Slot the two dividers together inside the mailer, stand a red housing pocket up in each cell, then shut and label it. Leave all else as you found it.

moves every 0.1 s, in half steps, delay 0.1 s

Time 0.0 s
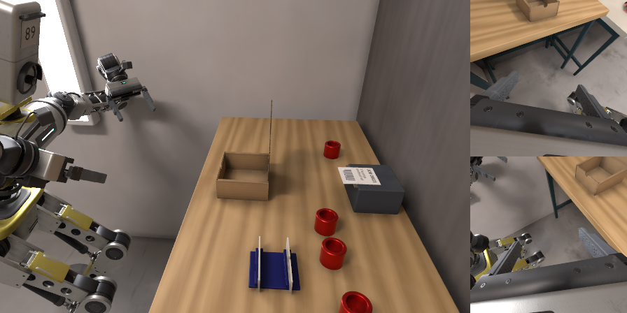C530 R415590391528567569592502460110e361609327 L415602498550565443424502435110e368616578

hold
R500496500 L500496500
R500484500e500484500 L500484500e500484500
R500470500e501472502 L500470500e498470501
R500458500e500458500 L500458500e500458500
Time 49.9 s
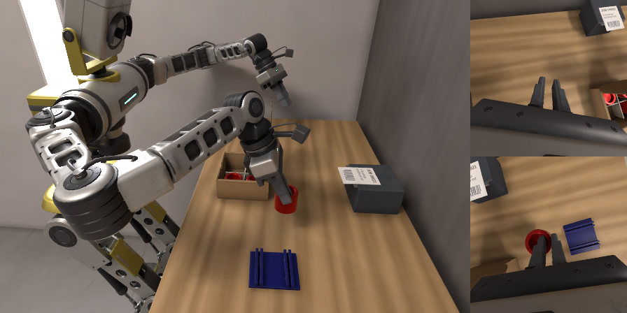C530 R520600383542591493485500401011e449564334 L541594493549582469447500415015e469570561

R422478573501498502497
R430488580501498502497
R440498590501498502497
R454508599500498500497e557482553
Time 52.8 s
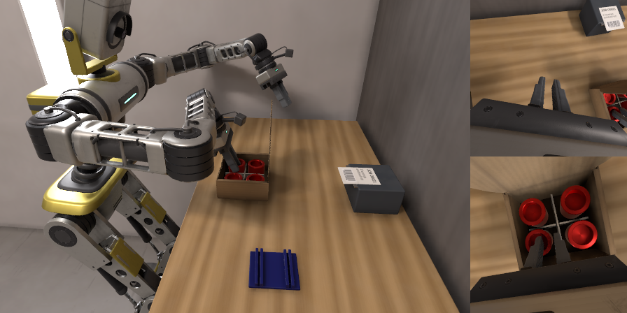C530 R498622441542590495488500401016e476569372 L541594493549582470447500415015e469569562

hold
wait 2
R500488500
R500470500
R500444500
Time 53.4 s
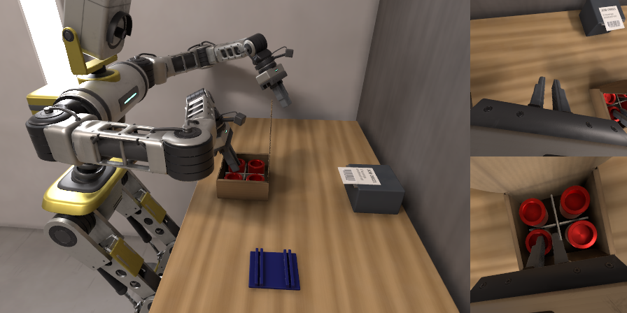C530 R498620441542590495488500401016e476567372 L541594493549582470447500415015e469569562

R500430500
R500438500
R500456500
R500478500
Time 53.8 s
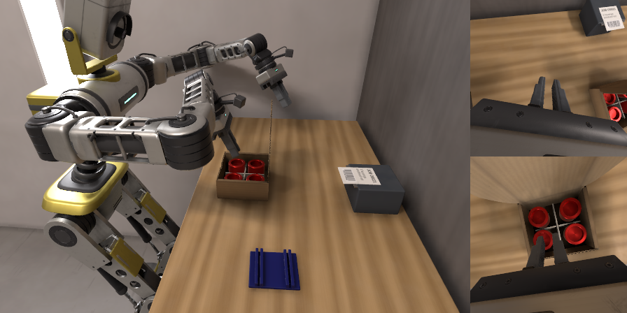C530 R498607441542590495488500401016e476561372 L541594493549582470447500415015e469569562

R500492500
hold
hold
B498500500
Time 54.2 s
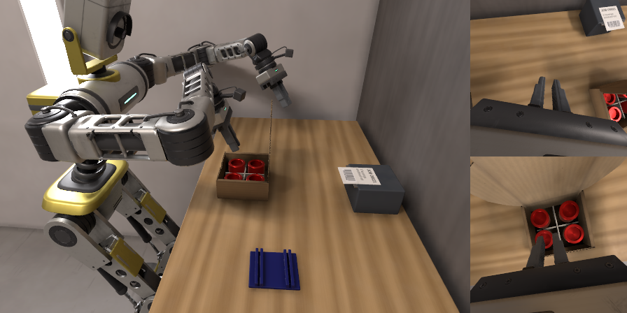C530 R498605441542590495488500401016e476560372 L541594493549582470447500415015e469569562

B490500500
B475500501
R497498500500500500500 B462500502
R496498501 B457500502
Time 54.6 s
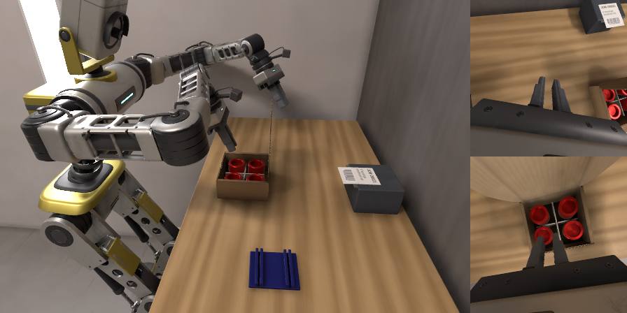C530 R492606442542591495488500401016e467560373 L535595494548582470447500415015e459569563

B463500501
B477500500
hold
hold
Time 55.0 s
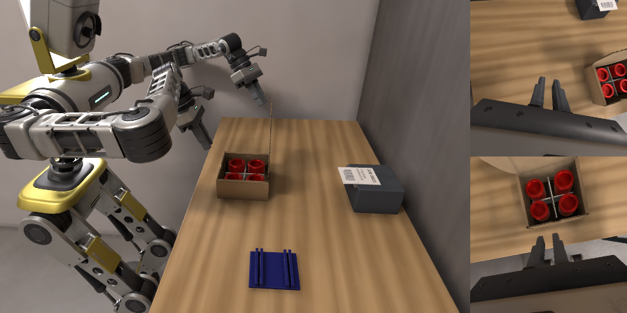C530 R477605444542590495488500401016e456560375 L520594496549582470448500415015e448569564

hold
hold
hold
hold
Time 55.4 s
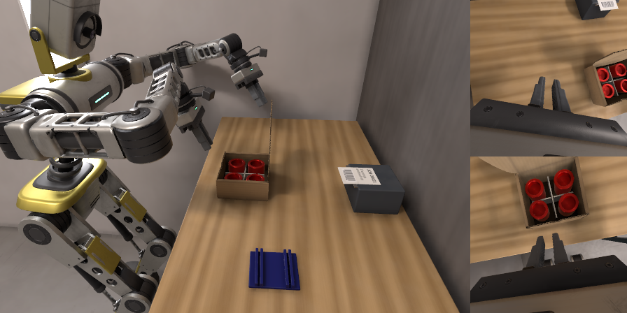C530 R478606444542591495488500401016e457560375 L521594496549582470448500415015e448569564

R508492491500492500510 L501496494501506502500
R518480481498482501500 L501492484504514502511
R529472471498474501500 L503488473507524502500
R533470468500466503500 L505488469508530504500
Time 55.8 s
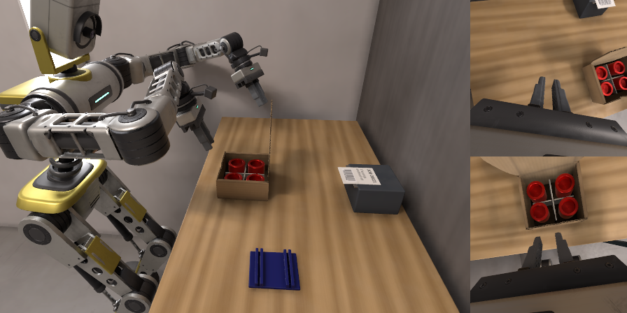C530 R481603442542591498497499400026e454559370 L521593494546583468442501419026e451569562

R533470468498462504500 L503486468508534504500
R533472468497462502500 L502486466508534504500
R530474470498464501500 L503488468509534506500
R529474469500464503500 L505488466509534506500
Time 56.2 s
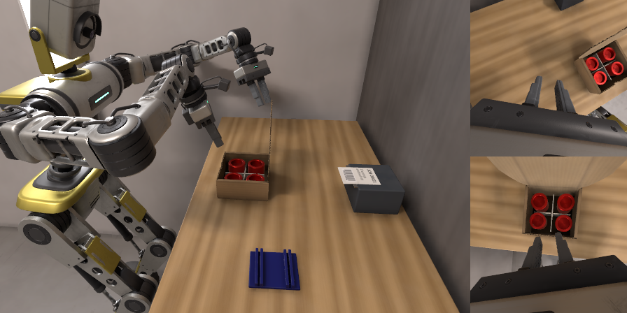C530 R488597435539592508524498403026e450559360 L522590487534587463423503436026e457567555

R529474469498462504500 L504490465508534504500
R531476467497462502500 L504490465508532504500
R530476470498462501500 L503490468508532504500
R531476467498462501500 L502492466508534504500
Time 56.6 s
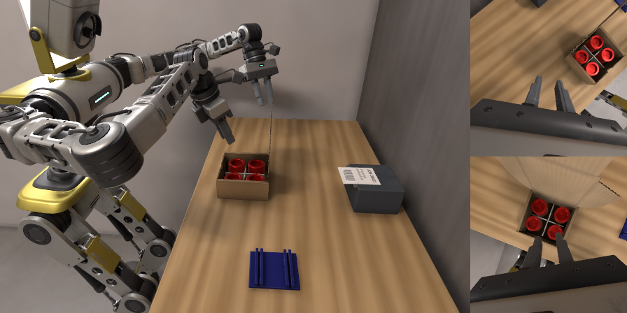C530 R495591428533593517550498414026e447560355 L523588479521590462409503458026e464565546

R531476467497462502500 L502492466508534504500
R531476465497462502500 L505494466511532504500
R531478465498462504500 L505494466511532504500
R533480463498462504500 L505494466508534504500
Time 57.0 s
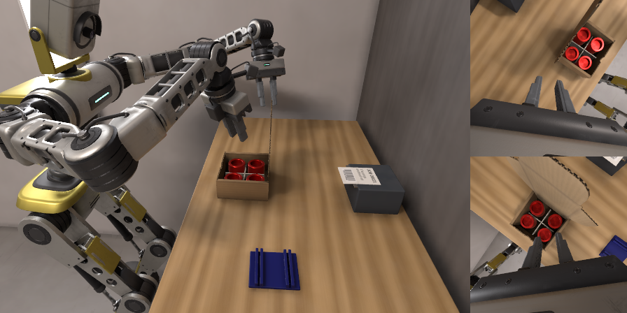C530 R501586420525594524573498431026e446560354 L524587472508593465402502482026e469561534

R533480463497462502500 L503496468508534504500
R533484463497462502500 L505498469508532504500
R534490462497462502500 L504498475507524502500
R535498464497462502500 L501500482504518502500
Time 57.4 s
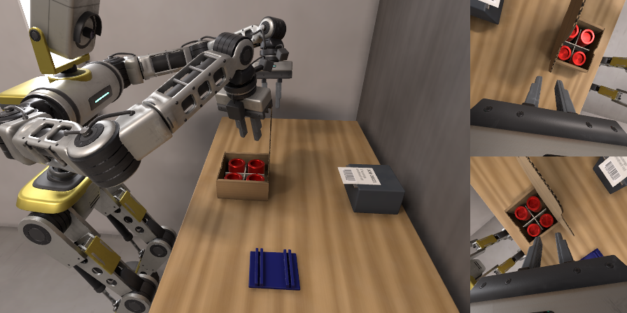C530 R508582412515595528589500455026e448558357 L525585465497595469400499507026e472558521

R535506467497464502500 L501500492503510500500
R532514469497464502500
R527518475498470501500
R518516484498478501500 L500500500
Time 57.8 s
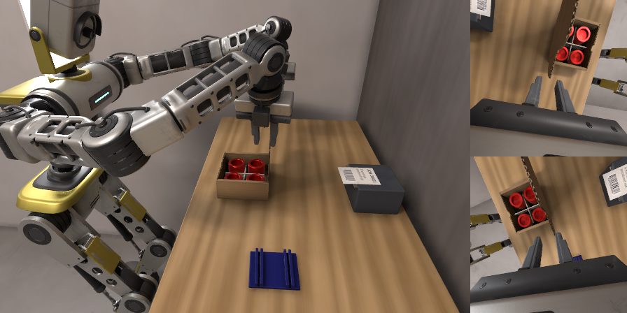C530 R515584405504595529598502480026e451558364 L525585463495596471401499513026e473557519

R510510493
R503504498499496498500
hold
R500500500500500500500
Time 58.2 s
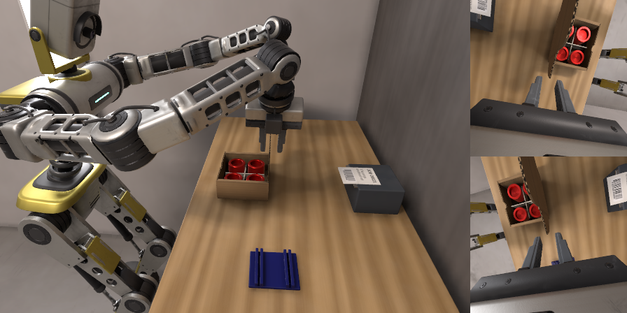C530 R517585404502596529599501488026e452558365 L525585463495596471401499513026e473558519

hold
hold
R498508504 L500510497
R498520507 L498522494
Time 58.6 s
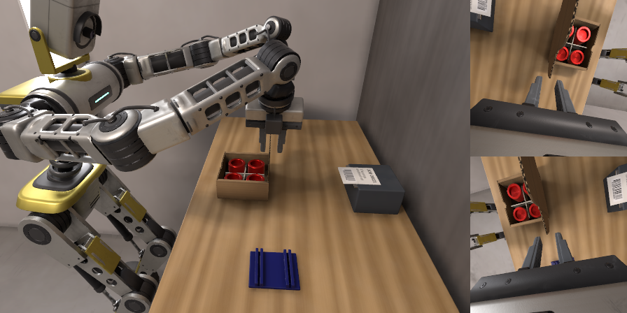C530 R517586404502596529599502488026e452558365 L525586463495596471401499513026e473558519

R500534510 L497534490
R501542512 L496540488
R500536510499500498500 L497536490
R500526507 L500526493
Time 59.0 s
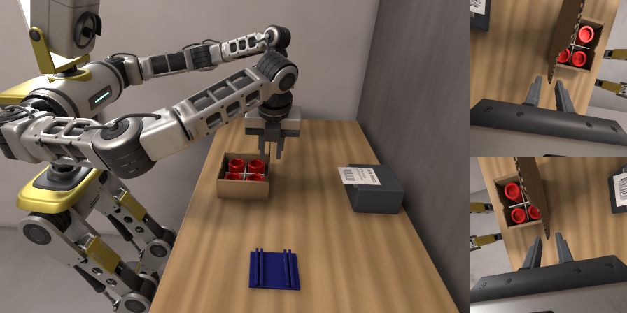C530 R517593406502596529599502488026e452562364 L524593461495596471401499513026e473562520

R501512504 L499512496
hold
hold
R500500500502500499474 L500500500500500500474
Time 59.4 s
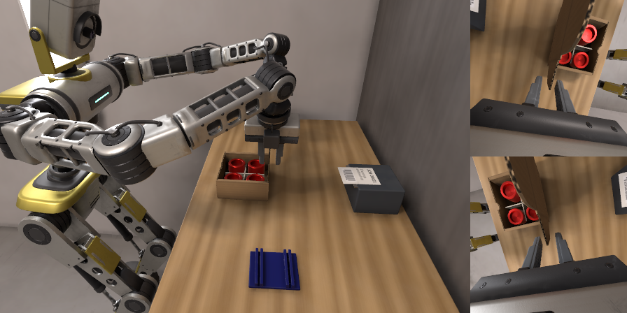C530 R517595407503596529599501488026e452563364 L524595460495596471401499513026e473563520

hold
hold
hold
R500500500500500500500
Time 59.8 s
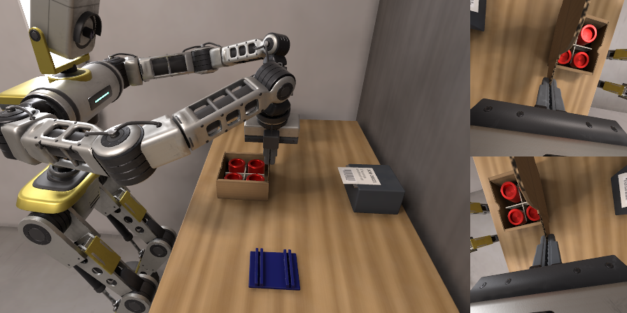C530 R517595407503596529599501488002e452564363 L524595460495596471401499513002e473563520

hold
hold
R497500500500508500500 L497500500500492500500
R494500502500518500500 L494500499500482500500
R491500502499526498500 L490500500499474498500
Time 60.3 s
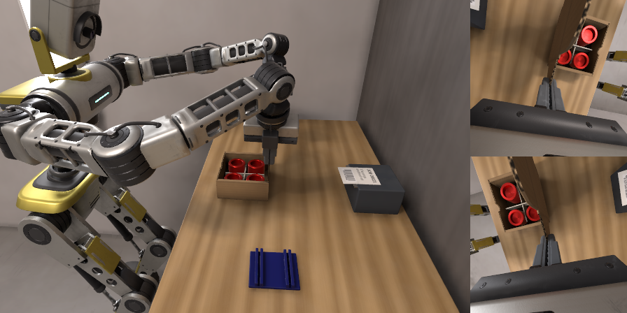C530 R517595407505596529598501481002e451564362 L523595460497596471400499507002e473563522

R488500504499532498500 L487500500499466498500
R486500505500536500500 L486500498500462500500
R486500505500538500500 L486500498500464500500
R488500507500538500500 L488500497500464500500
